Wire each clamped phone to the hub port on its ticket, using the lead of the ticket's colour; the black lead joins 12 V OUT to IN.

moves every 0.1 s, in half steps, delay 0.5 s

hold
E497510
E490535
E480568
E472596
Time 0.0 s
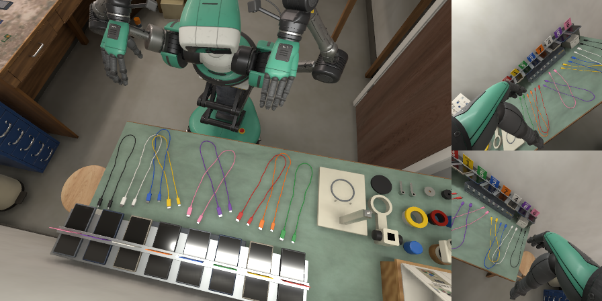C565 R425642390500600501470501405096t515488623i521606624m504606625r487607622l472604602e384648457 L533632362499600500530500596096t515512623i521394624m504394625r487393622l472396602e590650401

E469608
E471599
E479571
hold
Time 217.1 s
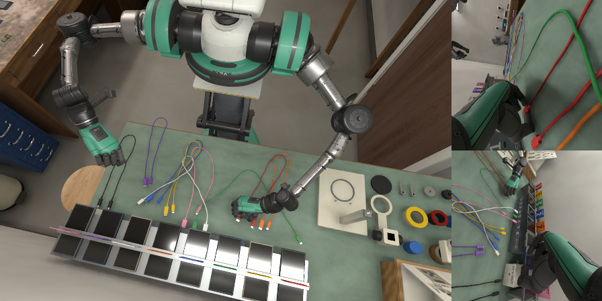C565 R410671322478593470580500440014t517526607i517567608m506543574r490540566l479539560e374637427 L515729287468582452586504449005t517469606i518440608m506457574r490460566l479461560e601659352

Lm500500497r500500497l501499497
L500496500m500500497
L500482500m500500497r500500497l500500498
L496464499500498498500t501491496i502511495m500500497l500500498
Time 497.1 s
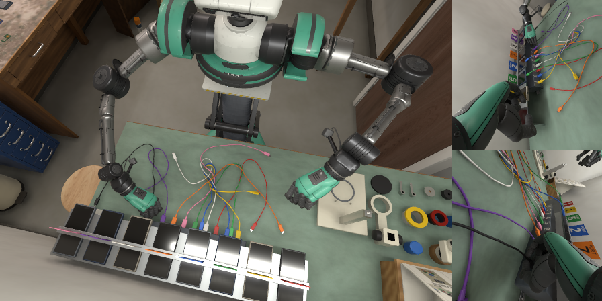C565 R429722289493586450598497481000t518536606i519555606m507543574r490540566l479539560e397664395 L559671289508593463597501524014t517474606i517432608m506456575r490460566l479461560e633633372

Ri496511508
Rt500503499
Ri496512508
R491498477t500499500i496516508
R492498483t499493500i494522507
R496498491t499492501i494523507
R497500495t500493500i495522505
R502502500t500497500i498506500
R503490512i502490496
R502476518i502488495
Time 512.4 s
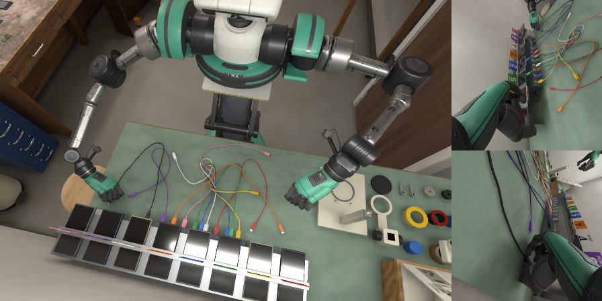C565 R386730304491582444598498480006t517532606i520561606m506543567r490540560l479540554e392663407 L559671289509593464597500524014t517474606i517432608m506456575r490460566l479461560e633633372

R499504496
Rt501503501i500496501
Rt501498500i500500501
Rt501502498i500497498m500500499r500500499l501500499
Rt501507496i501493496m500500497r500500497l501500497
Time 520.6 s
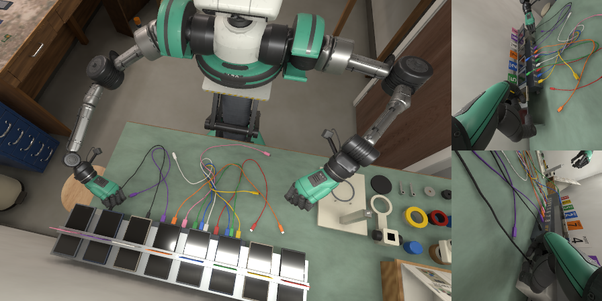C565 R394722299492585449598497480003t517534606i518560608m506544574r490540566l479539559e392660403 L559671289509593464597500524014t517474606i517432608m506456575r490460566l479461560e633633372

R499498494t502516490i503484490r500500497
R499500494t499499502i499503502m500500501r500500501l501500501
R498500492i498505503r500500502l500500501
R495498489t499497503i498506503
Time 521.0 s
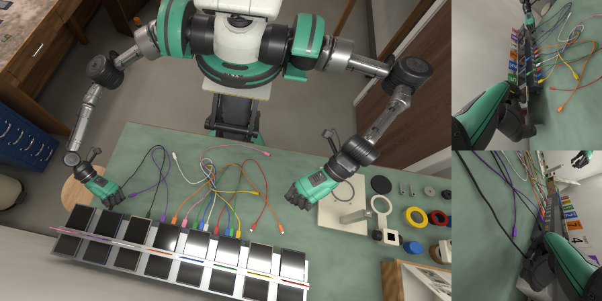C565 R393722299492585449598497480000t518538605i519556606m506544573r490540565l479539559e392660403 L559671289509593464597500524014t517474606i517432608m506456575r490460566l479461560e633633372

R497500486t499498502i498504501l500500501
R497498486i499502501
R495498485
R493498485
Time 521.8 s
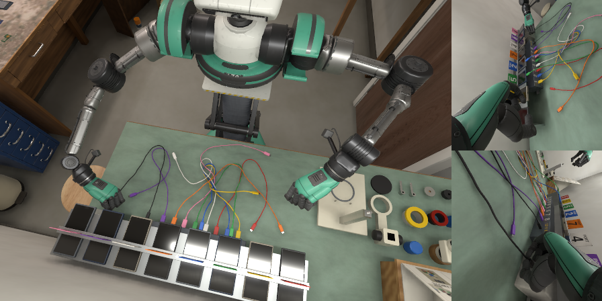C565 R393722297493586449598497480000t518538606i518558607m506544575r490540566l478539560e393661400 L559671289509593464597500524014t517474606i517432608m506456575r490460566l479461560e633633372

Rt500509495i501492496m500500497r500500497l501500497
Rt500513492i502488494m500500497
R493498485500502500500t500513493i502488495m500500497r500500497l501501497
Rt500512493m500500497r500500497
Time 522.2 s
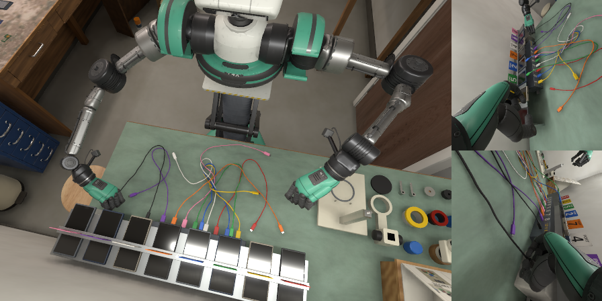C565 R393722296493586449598497481000t519538606i519558607m506544575r490540566l479539560e394661399 L559671289508593464597501524014t517474606i517432608m506456575r490460566l479461560e633633372

Rt499510494i499489495m500500497l500500498
Rt499509495i499490495r500500498l500500498
R499498496t498505497i498493497m500499500r499500500l501500500
R503500503t497497501i497500501m500500504r500500502l500500502
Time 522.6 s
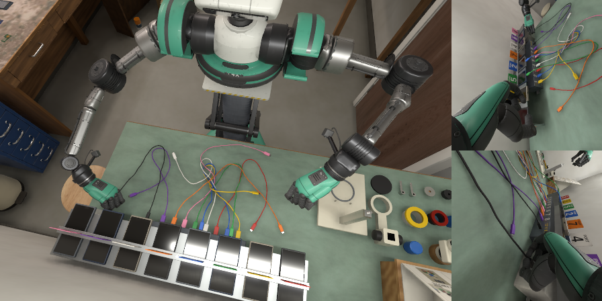C565 R393722296492586449598497481000t520540604i520556605m507544572r490540563l479539557e394661399 L559671289508593464597501524014t517474606i517432608m506456575r490460566l479461560e633633372

R502500508t497491503i497505502m500500506l500500503
R500498508t498491503i498507502r500500502l500500503
Rt499492502i499507502r500500502
Rt500497500i499503501r500500502l500500502
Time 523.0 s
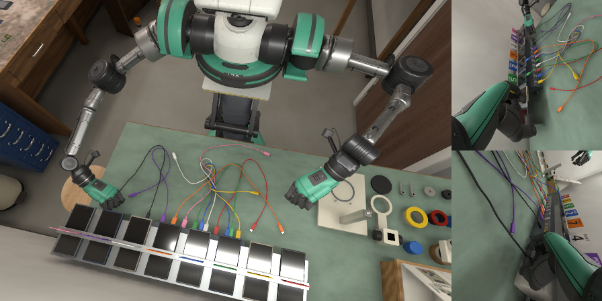C565 R393722296492586449598497480000t521542604i522556605m507544569r490540561l479540555e394661399 L559671289509593464597500524014t517474606i517432608m506456575r490460566l479461560e633633372

Rr500500502
Rt500501500i500499500r500500502l500499501
hold
hold
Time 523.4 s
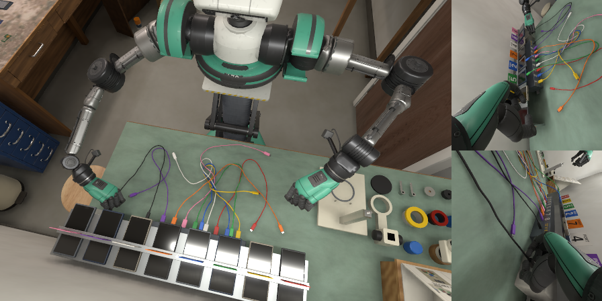C565 R393722297492586449598497480003t518534606i519560607m507543574r490540563l479540557e393661401 L559671289509593464597500524014t517474606i517432608m506456575r490460566l479461560e633633372

R501500504t500497500i500503500
R502500508
R502500510
R502498510
R503488512t500499500
R505478511
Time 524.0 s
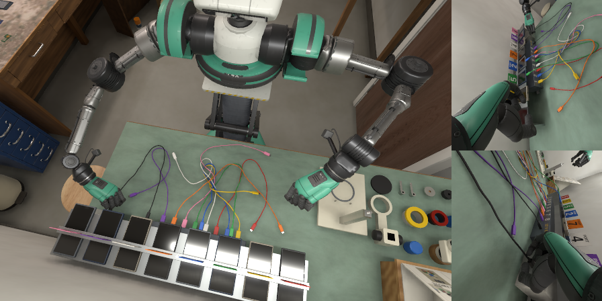C565 R393722297492586449598497480007t518532607i518563608m507544574r490540566l478539559e393661401 L559671289509593464597500524014t517474606i517432608m506456575r490460566l479461560e633633372

R513470513502504500500
R521466514506510499500
R535472511510520498500
R548480506511528495500e486472521
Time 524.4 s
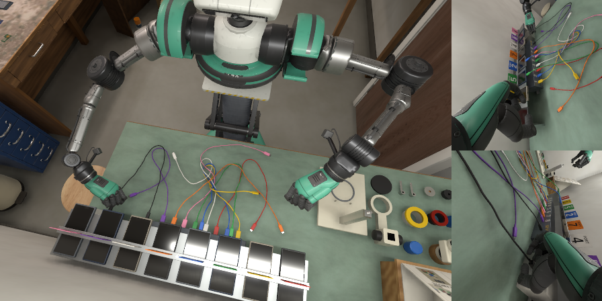C565 R393722299492586449598497480011t518529607i518566608m507544574r490540566l478539559e392661403 L559671289509593464597500524014t517474606i517432608m506456575r490460566l479461560e633633372

R558490502515536493500
R561496499516542490500
R563500498516544488500
R561500499517546486500
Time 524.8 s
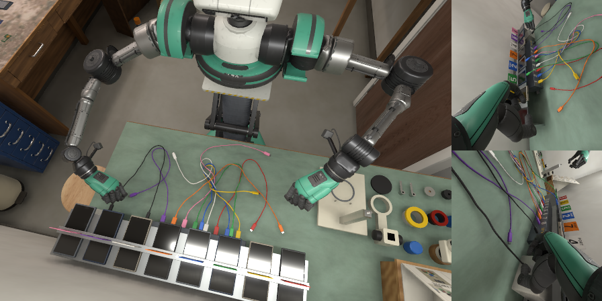C565 R396716302490587451597497476012t518528607i518566608m507544574r490540566l478539559e389657408 L559671289509593464597500524014t517474606i517432608m506456575r490460566l479461560e633633372

R559500497517546484500
R559500497515546484500
R557502498513544485500
R553502499509540486500
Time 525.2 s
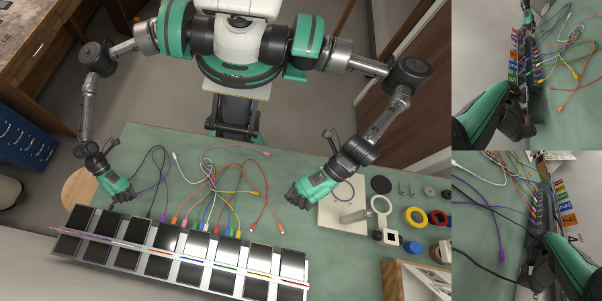C565 R406714303484591462590497456012t518528607i518566608m507544574r490540566l478539559e387653411 L559671289509593464597500524014t517474606i517432608m506456575r490460566l479461560e633633372

R549502499507532486500
R543500499506526489500
R538500498504522491500
R533502499505518493500
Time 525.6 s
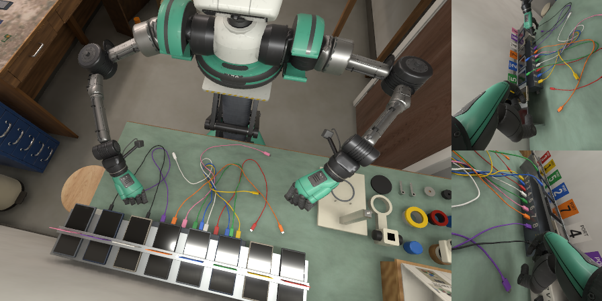C565 R419715303483596479570497428012t518528607i518566608m507544574r490540566l478539559e388653408 L559671289509593464597500524014t517474606i517432608m506456575r490460566l479461560e633633372

R527500500503512495500
R518500500501506496500
R508500500
hold
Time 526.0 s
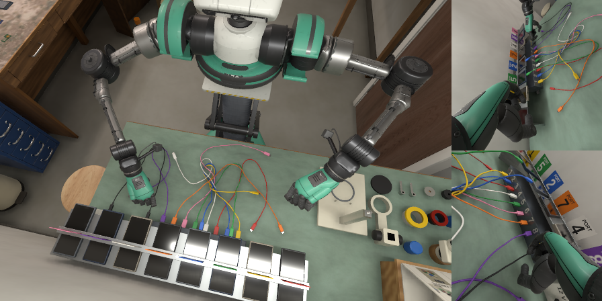C565 R431715304490599491546497411012t518528607i518566608m507544574r490540566l478539559e390656405 L559671289509593464597500524014t517474606i517432608m506456575r490460566l479461560e633633372

R500498500
hold
B500499500
B500492500
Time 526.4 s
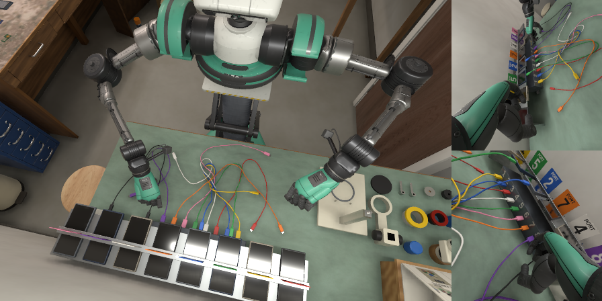C565 R437716304493600494537497407012t518528607i518566608m507544574r490540566l478539559e391658403 L559671289509593464597500524014t517474606i517432608m506456575r490460566l479461560e633633372

B500480500
B500466500
B500456500
B500451500
B500452500
B500458500
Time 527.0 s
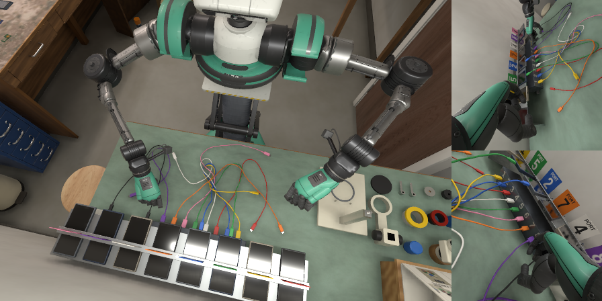C565 R437715304493600494537497407012t518528607i518566608m507544574r490540566l478539559e390658403 L558671289508593464597501524014t517474606i517432608m506456575r490460566l479461560e632633372

B500470500
B500484500
hold
hold
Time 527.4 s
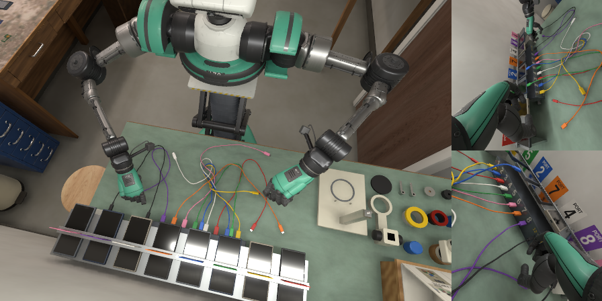C565 R419716307493600494537497407012t518528607i518566608m507544574r490540566l478539559e373658406 L540671293509593464597500524014t517474606i517432608m506456575r490460566l479461560e615633376

hold
hold
hold
R493494495 B500500500
